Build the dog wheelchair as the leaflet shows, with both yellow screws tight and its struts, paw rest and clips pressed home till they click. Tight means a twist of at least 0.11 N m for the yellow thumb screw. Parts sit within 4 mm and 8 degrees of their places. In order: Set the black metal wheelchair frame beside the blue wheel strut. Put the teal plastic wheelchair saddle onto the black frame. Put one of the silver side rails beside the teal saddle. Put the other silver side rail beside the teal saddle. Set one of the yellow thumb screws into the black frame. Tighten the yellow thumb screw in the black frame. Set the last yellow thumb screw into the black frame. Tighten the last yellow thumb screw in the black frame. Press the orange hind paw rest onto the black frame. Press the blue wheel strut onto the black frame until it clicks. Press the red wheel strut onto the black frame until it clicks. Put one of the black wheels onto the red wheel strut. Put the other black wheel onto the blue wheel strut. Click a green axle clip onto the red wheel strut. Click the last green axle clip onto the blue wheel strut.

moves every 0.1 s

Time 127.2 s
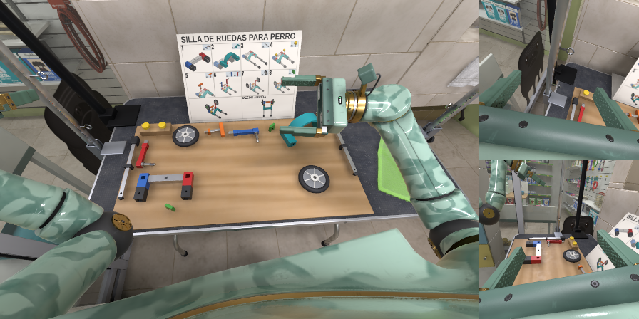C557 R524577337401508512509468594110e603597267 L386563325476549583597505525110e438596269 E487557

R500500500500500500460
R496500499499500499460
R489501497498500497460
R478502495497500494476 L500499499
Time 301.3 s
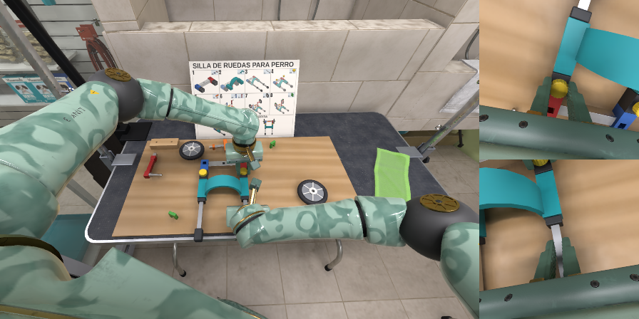C550 R507645321499582557600500503011e572571277 L502640353499600500400499498024e443551330 E522550

L500500499500551499500
L500500500501551499500
L500499500500551499500
L500499500500551499500e497504499
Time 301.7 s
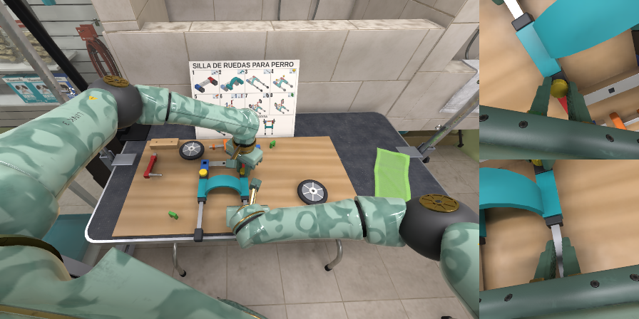C550 R507645321499582557600500502011e572571277 L502640353499600500426500568024e442554329 E522550

L501499499500551499500
L501499499500552499500
L501499499500552499500
L500499499500551499500
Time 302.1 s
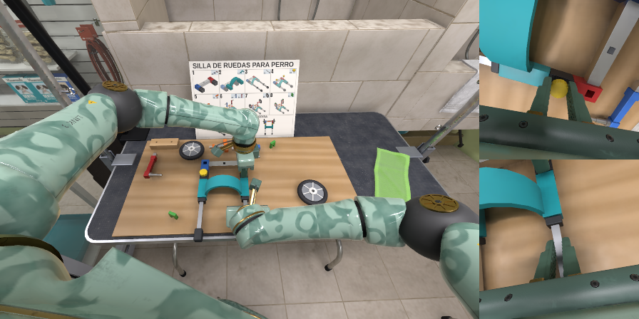C550 R507645320499582557600500502011e572571277 L502640353499600500494500600024e441557329 E522550

L500499499499551499500
L501499499499552499500e499503499
L501499498500552499500
L501499498500551499500
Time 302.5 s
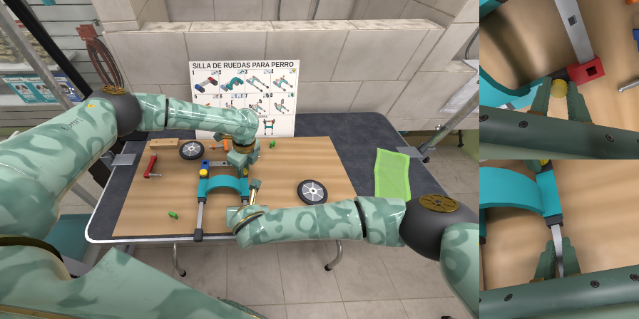C550 R507645320499582557600500502011e572571277 L502640353500600500566500576024e440559328 E522550

L500499498500551500500
L500499498500551500500
L500499498500551500500
L500499498500552500500e499502500
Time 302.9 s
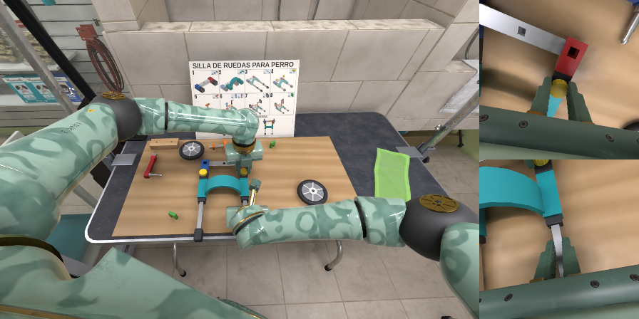C550 R507645320499582557600500503011e572571277 L502640353499600500600500509024e439561327 E522550

L500499498500552500500
L500499498500551500500
L500499498499551499500
L500499498499551500500
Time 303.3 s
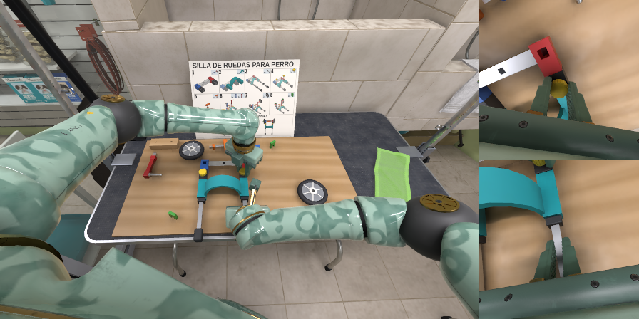C550 R506645320498582557600500503011e572571277 L502640353499600500578500437024e439562327 E522550

L499499499500545500500
L499499499500535499500
L499499499500530500500
L499499499500528500500e500498500
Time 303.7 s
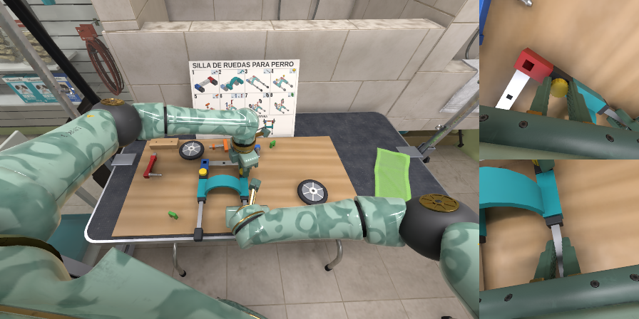C550 R507645320499583556600500503011e572571277 L502640353500600500537500407025e439564326 E522550

L499499499500521500500
L499498499500510500500
hold
hold
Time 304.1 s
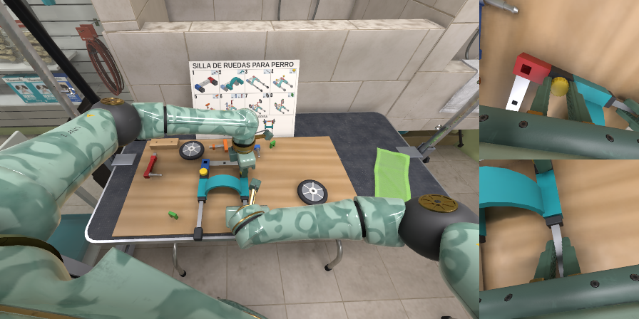C550 R507645320499582557600500502011e572571277 L502640353500600500525500403024e438564327 E522550

R500500500500500500517 L500499499500501500512
hold
hold
R500499500
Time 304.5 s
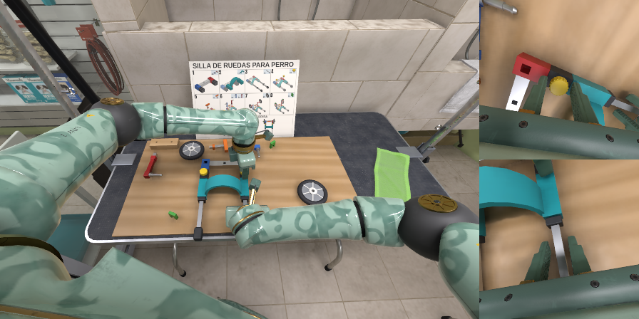C550 R507645321499582557600500502028e572571277 L502640353500600500524500403036e438564327 E522550

R500497499 L500498500
R500493498 L500494500
R500486496 L500488500
R501476493 L500481500
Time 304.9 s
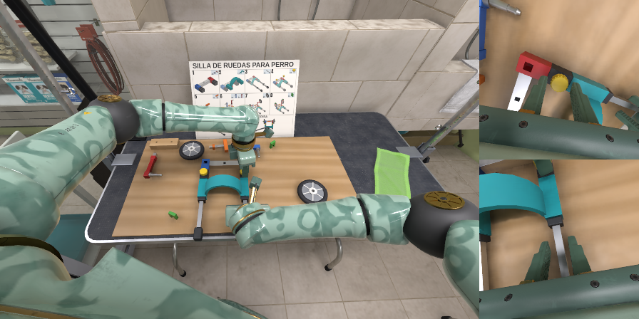C550 R507642320499582557600500502028e573570278 L502638353500600500524500403036e438562327 E522550

R501468491 L500475499
R501464492 L500471500500500501500
R500465494 L499471500
R500472497 L499477500
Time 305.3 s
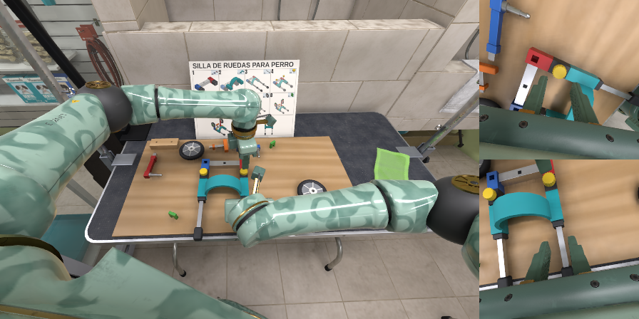C550 R507626316499582557600500502028e576562280 L502625353500600500524500403036e436556329 E522550

R500481499 L500485499
R500491499 L500492499
hold
R500499500 L500500500
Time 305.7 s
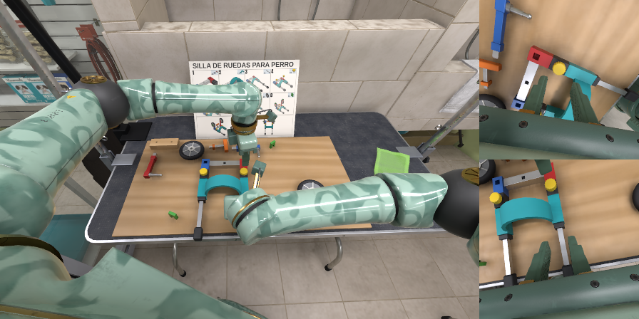C550 R507622316499582557600500502028e577559281 L502622353499600500524500403036e436554329 E522550

hold
hold
hold
B501499502
B503496505
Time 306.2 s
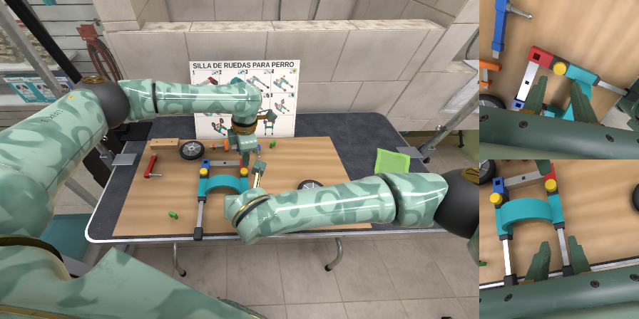C550 R507622316499582557600500502028e577559281 L502622353500600500524500403036e436554329 E522550

B506493510
B509489515
B512486520
B514483524
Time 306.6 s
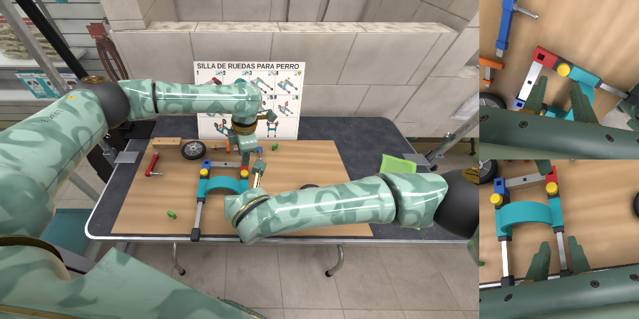C550 R507622316499582557600500502028e576559280 L502622353499600500524500403036e436554329 E522550

B517481528
B519478532
B521475536
B523473539
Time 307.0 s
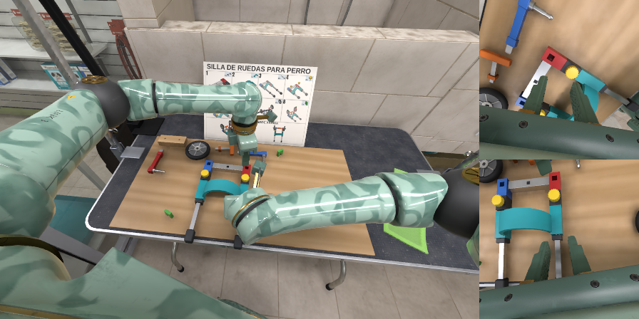C550 R507622316499582557600500502028e576559279 L502622353500600500524500403036e436554329 E522550

B525472541
B526471543
B527470545
B528469546
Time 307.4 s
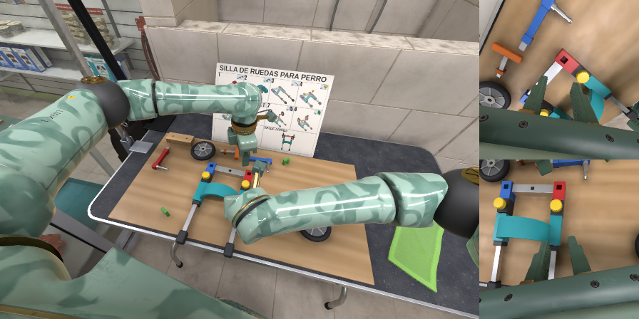C550 R507622316499582557600500502028e577559281 L502622353499600500524500403036e436554329 E522550

B528468546
B527469546
B527469545
B527470544
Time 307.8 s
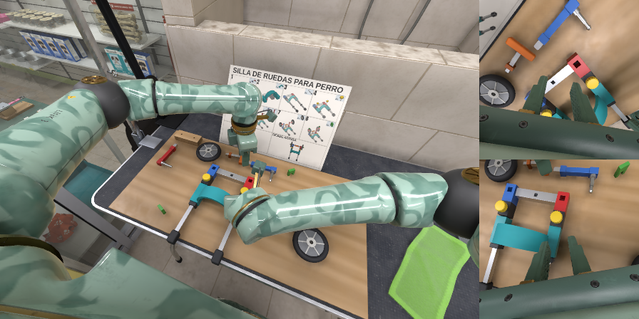C550 R507622316499582557600500502028e576559279 L502622353500600500524500403036e436554329 E522550

B526471543
B524472540
B522474537
B521476535
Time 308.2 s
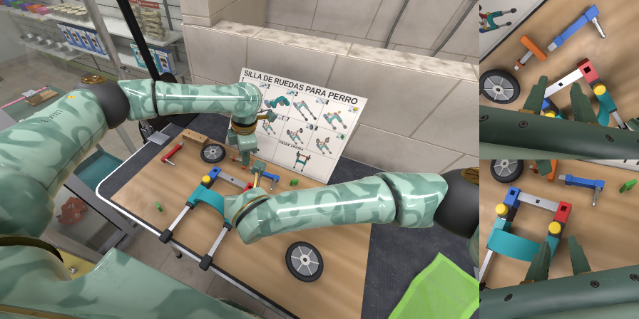C550 R507622316499582557600500502028e576559281 L502622353499600500524500403036e436554329 E522550

B519479532
B516481527
B513484523
B511487519
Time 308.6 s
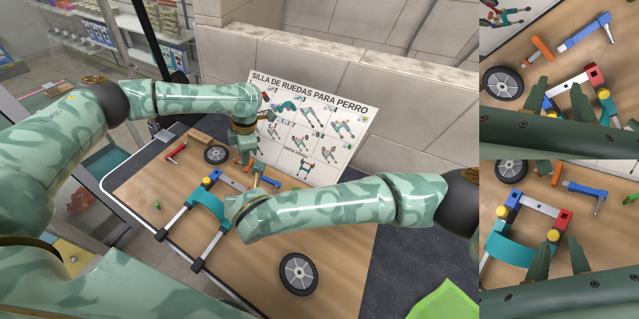C550 R507622316499582557600500502028e576559280 L502622353499600500524500403036e435554329 E522550

B508491514
B505494508
B503497504
hold
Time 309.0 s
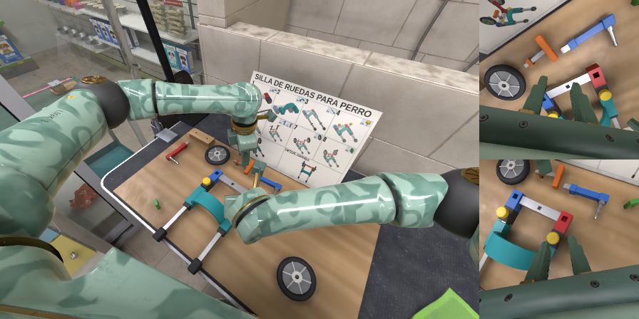C550 R507622316499582557600500502028e576559281 L502622353499600500524500403036e436554329 E522550

hold
R506498497 L500500500501497500540
R513495494 L501500500502494500540
R524492490 L502501501504490499540
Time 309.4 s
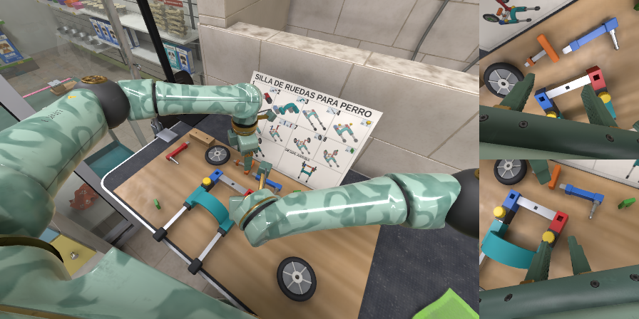C550 R511621315499582557600500502028e579558280 L502622353500600502530502405076e436554329 E522550

R532489487 L503502502506487499516
R537487486 L503502502507484499500
R539487485 L503501502507483499500
R538488485 L503501503507483499500
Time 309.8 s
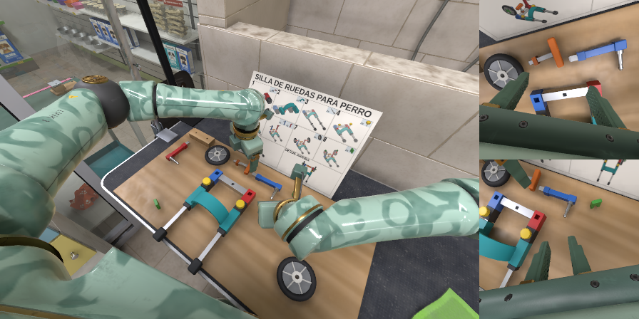C550 R527616308498582557600500502028e595553275 L503624355499599512552511415088e436554329 E522550

R535489486 L503502503507483499500
R527491489 L503502503507483499500
R518494492 L502502502507483499500
R509497496 L501502502507483499500
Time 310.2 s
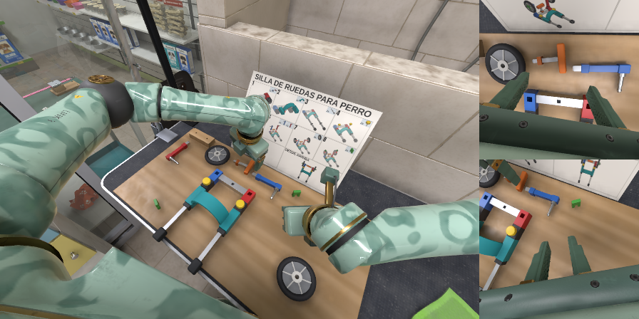C550 R537612304499582557600500502028e606549268 L504625356496597522572518433088e438554329 E522550

L502501503507483499500
L502501503506483499500
L502502502506483499500
L502502502507483499500
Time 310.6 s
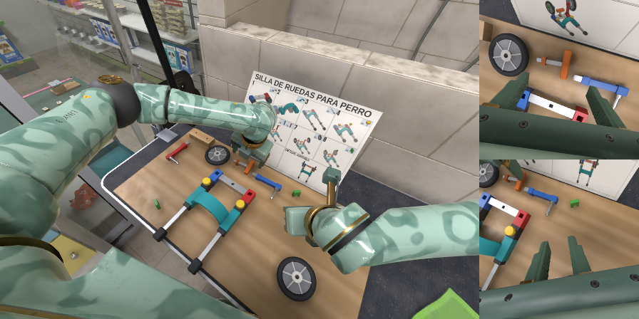C550 R537612304499582557600500502028e607549267 L505626357491595530587523455088e441554329 E522550

L502502502507483499500
L501502502507483499500
L502501502507483499500
L501501502507483499500
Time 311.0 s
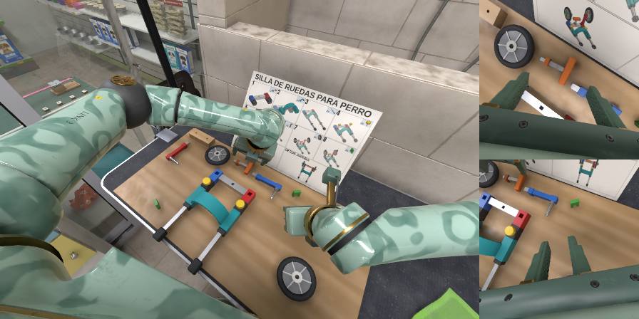C550 R537612304499582557600500502028e607549267 L506626358484592536594525478088e446554329 E522550

L501502501507483499500
L501502501507483499500
L502502501507483500500
L502502501507483500500
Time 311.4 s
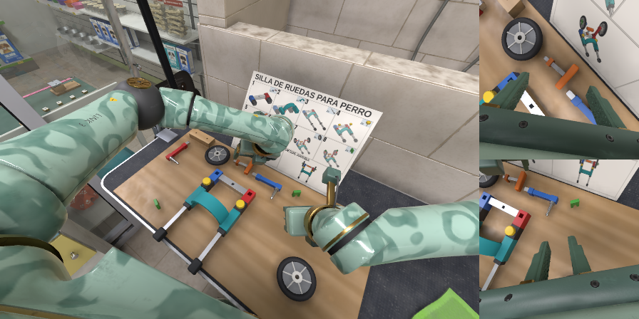C550 R537612304499582557600500502028e607549267 L507627359475588541597525506088e453555329 E522550

L501502501507483499500
L500502501507483499500e516498498
L501501501507483499500
L502501501507483499500
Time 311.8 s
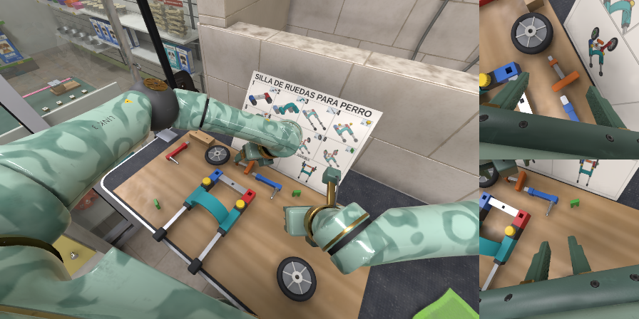C550 R537612304499582557600500502028e607549267 L507628360464583543591520536088e460555328 E522550

L501501501507483499500
L501502500506483499500
L501502500506483499500
L501502500507483499500
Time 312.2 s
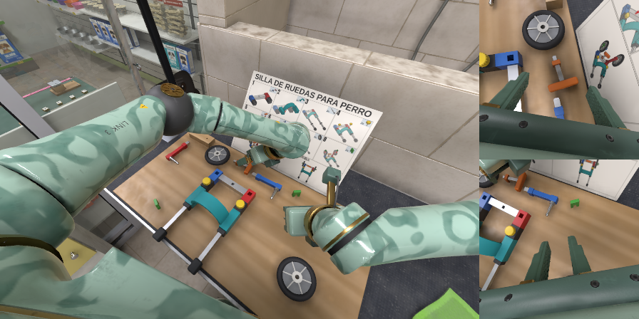C550 R537612304499582557600500502028e607549267 L508629360455580540579514560088e467556326 E522550

L501502500507483499500
L501502501507483500500
L501502500507483499500
L502501500507484499500
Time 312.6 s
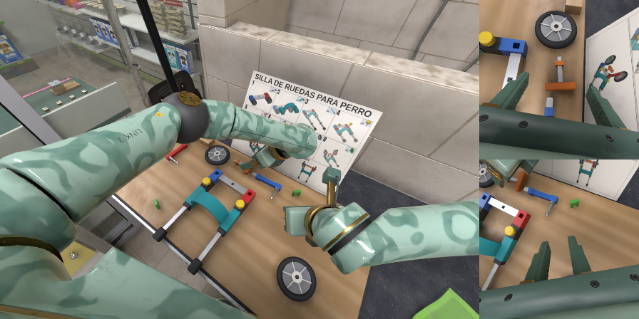C550 R537612304499582557600500502028e607549267 L508630361447576536563507577088e474558322 E522550

L502501500506485499500
L501501499504489500500
L500501499503493500500
L500500500502496500500
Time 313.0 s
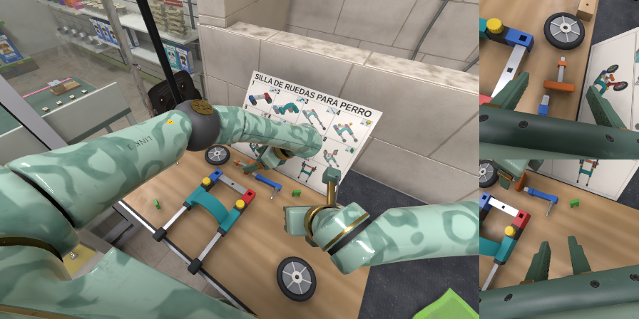C550 R537612304499582557600500502028e607549267 L509630361441574532548500588088e480559319 E522550

hold
hold
L499505501
L497512504
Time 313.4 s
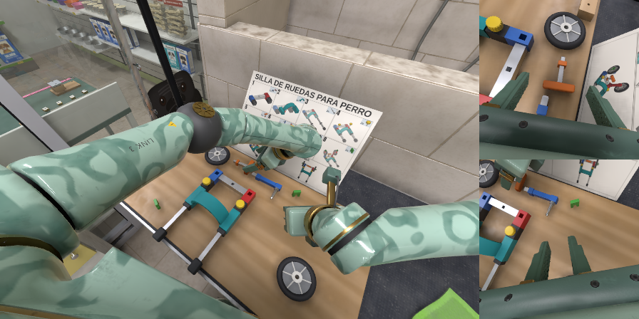C550 R537612304499582557600500502028e607549267 L508632361441574532547500588088e481560319 E522550

L496519506500499500500
L495523507500498499500
L495521505500498499500
L496517504
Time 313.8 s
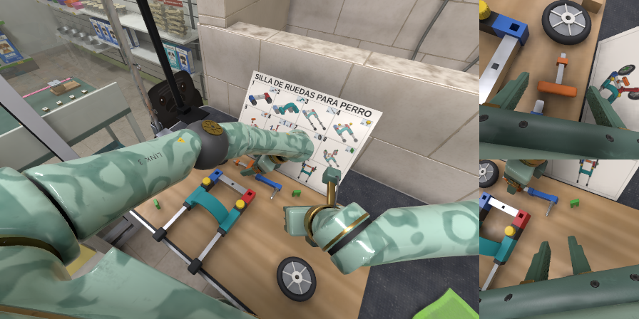C550 R537612304499582557600500502028e607549267 L506641364440575530545500589088e484567314 E522550

L497512502
L498508501
hold
hold
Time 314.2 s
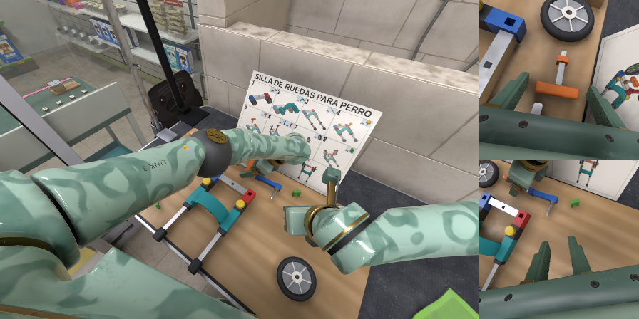C550 R537612304499582557600500502028e607549267 L506644364441575530545500589088e485570312 E522550

hold
L499499500500500500460
L499500500500500500460
L500500499500500500460
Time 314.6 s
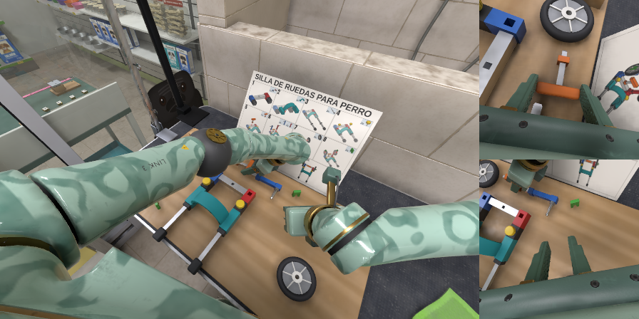C550 R537612304499582557600500502028e607549267 L506644365441575530545500589063e485570312 E522550

L500500499500500500490
L500500499500500500490
L500500500500500500490
hold
hold
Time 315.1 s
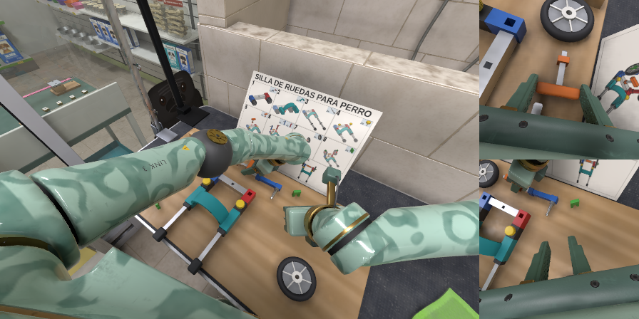C550 R537612304499582557600500502028e607549267 L506644364440575530545500589063e485570312 E522550

hold
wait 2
L500494500
L500487500501499499500
L499475499501498497500
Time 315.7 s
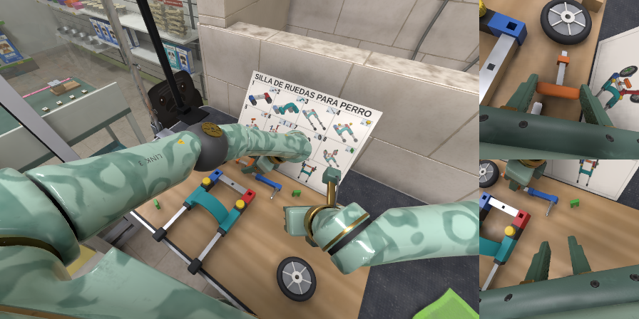C550 R537612304499582557600500502028e607549267 L506640364441575530545499589063e483568314 E522550

L498465498501496495500e477470525
L497460497502493492500
L497460495503491489500
L496466494503490486500
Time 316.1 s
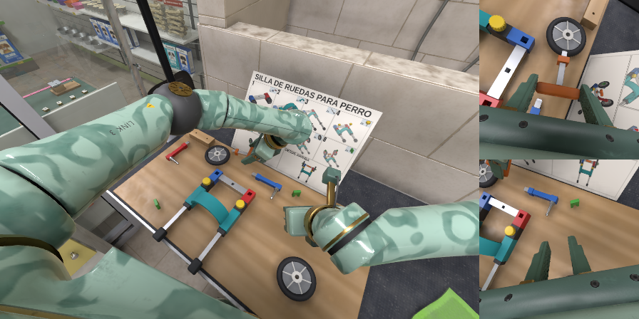C550 R537612304499582557600500502028e607549267 L505624363450582528535489593063e471554325 E522550

L495475493503489485500
L495483492503489485500
L496488492503490485500
L495490492503490485500
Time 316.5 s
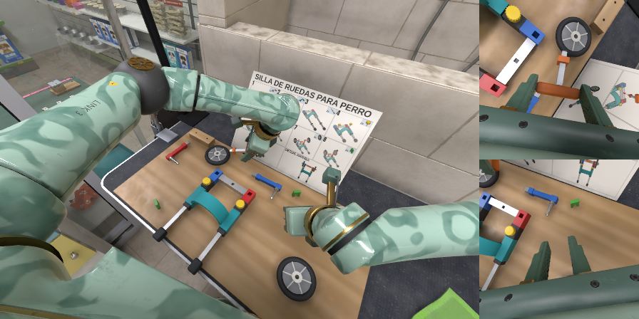C550 R537612304499582557600500502028e607549267 L503618359465590527517478596063e457547330 E522550

L495491492503489485500
L495494492503489485500
L495496492504490485500
L495498491504490485500
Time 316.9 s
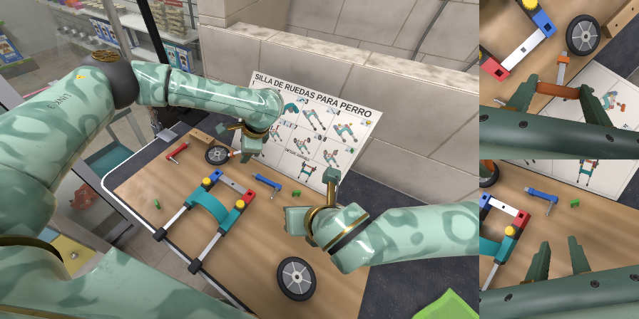C550 R537612304499582557600500502028e607549267 L501616356482594528496471595063e444544331 E522550

L494500491503490485500
L494500492503490485500
L495499492503490485500
L495499492503490486500
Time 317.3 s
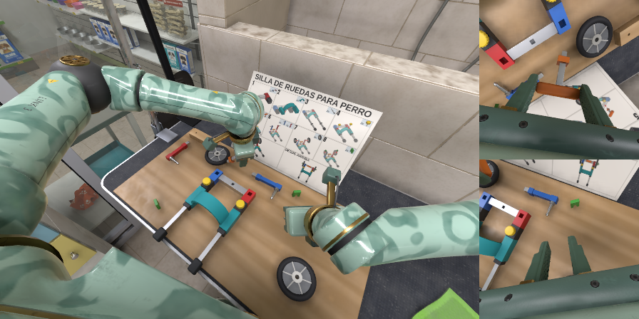C550 R537612304499582557600500502028e607549267 L499616352499595532475469592063e431546330 E522550

L495499493504489486500
L494499493504490485500
L494499492503490485500
L494499492503490485500
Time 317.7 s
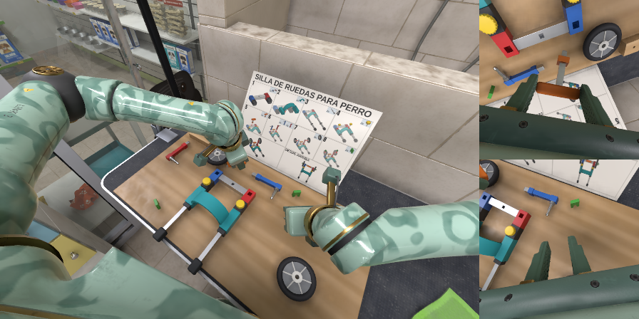C550 R537612304499582557600500502028e607549267 L497616349514591538454472584063e420549327 E522550

L495499493504490485500
L495501493504490485500
L494502493504490485500
L494503494504490485500
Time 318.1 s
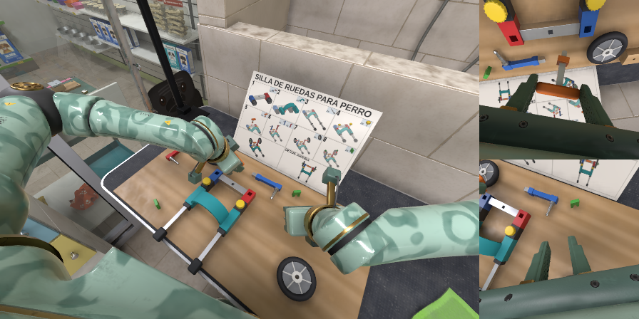C550 R537612304499582557600500502028e607549267 L494616347527584547436479574063e410553322 E522550

L495503494503490485500e482509488
L495505494503490485500e484510488
L495507494504490485500
L496511495504490486500
